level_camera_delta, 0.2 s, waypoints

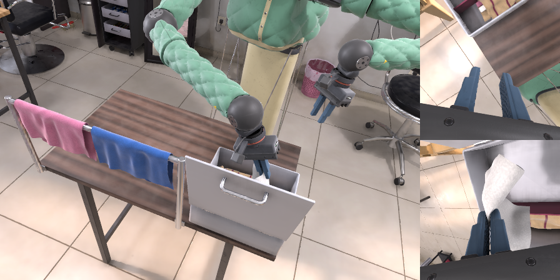R 220 651 555, 41 90 -16, -84 44 31, 4. L 403 581 751, -18 98 -8, -41 0 91, 28. Camera 1653, 7 69 72, 100 -10 0

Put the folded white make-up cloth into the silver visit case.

R511516496500500499501 L500500500
